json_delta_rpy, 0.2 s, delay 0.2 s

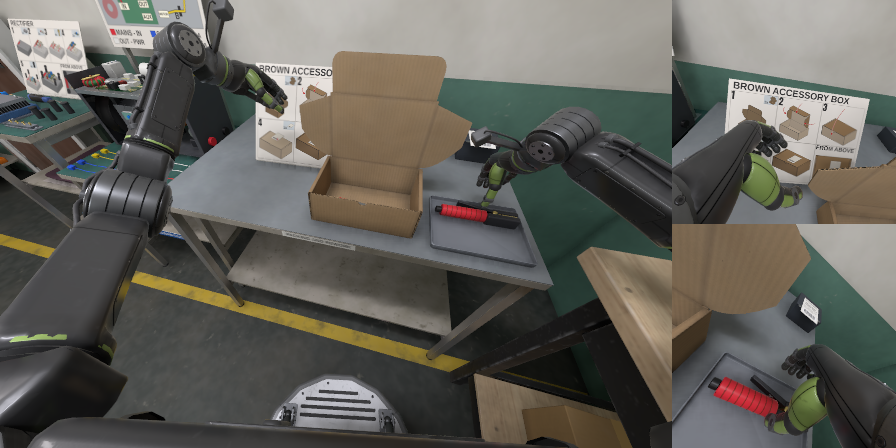R 556 -345 86, 0 0 -100, 95 -30 0, 68, tips 15 5 124, 21 89 125, 4 88 125, -12 89 121, -28 89 109. L 719 177 231, 10 -70 -71, -99 -14 0, 60, tips 15 -9 124, 21 -84 126, 4 -84 125, -12 -85 122, -27 -87 109. Base. Camera 102 3 445, 67 3 -74, 5 -100 0

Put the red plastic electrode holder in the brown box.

{"right": {"position": {"x": -1.3, "y": 1.3, "z": -33.1}, "grip": 0.72}}
